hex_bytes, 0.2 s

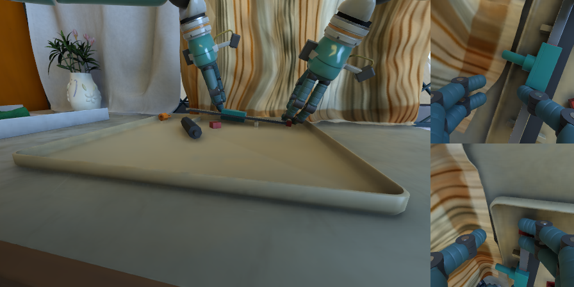R 171 45 419, -26 84 48, -29 40 -87, 36, tips 0 -27 146, 12 26 146, -12 26 147. L 9 30 473, 30 91 27, 4 28 -96, 35, tips 0 26 145, 12 -26 146, -12 -26 146. Base. Head 0 16. Camera 82, 0 28 96, 100 0 0

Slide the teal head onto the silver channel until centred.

800800800800800800A938008008008008008008008008008008008008008008009D7800800800800800800800800800800800800800800
